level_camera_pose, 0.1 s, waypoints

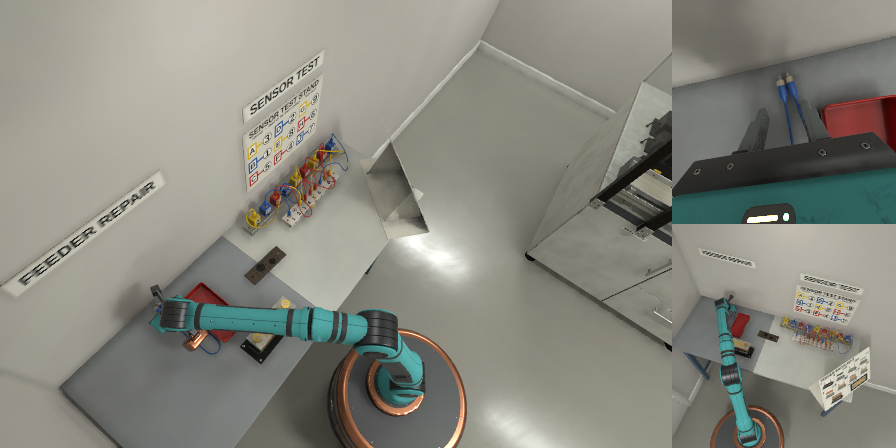R -368 1286 391, -40 87 28, 56 0 83, 44. Camera 1339, 13 85 51, 99 -15 0
R408822348460587528556500583044

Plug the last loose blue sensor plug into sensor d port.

R407825348459587527556500583018
